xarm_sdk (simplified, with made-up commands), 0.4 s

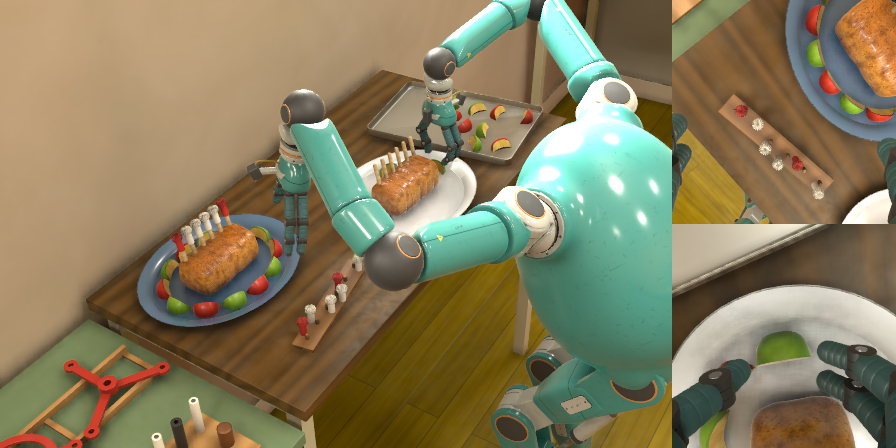R 444 -138 904, 0 -1 -100, -97 23 0, 46, tips 0 -32 146, 12 31 146, -12 31 147. L 438 450 1090, 18 11 -98, 75 -66 7, 126, tips 0 75 145, 12 -74 147, -12 -74 147. Base. Camera -394 1415 2048, 47 -64 -61, -83 -56 -6
right.set_servo_cartesian([443.8, -137.8, 904.1, -179.8, -0.3, -103.3])
right.set_gripper_position(309)
right.move_thumb(0.0, -32.2, 145.8)
right.move_index(11.5, 30.9, 146.4)
right.move_middle(-11.5, 30.6, 146.7)
left.set_servo_cartesian([438.0, 449.5, 1090.0, 176.0, -11.7, 49.7])
left.set_gripper_position(850)
left.move_thumb(0.0, 75.1, 145.4)
left.move_index(11.5, -74.0, 146.6)
left.move_middle(-11.5, -74.0, 146.6)
base.move(0.0, 0.0, 0.0)

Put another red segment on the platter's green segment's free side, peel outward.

right.set_servo_cartesian([394.3, -205.0, 951.5, -180.4, -0.4, -84.7])
right.set_gripper_position(339)
right.move_thumb(0.0, -34.6, 145.8)
right.move_index(11.5, 33.0, 146.6)
right.move_middle(-11.5, 32.8, 146.7)
left.set_servo_cartesian([437.4, 449.8, 1090.2, 176.0, -11.7, 49.7])
base.move(-0.1, -0.1, 0.0)
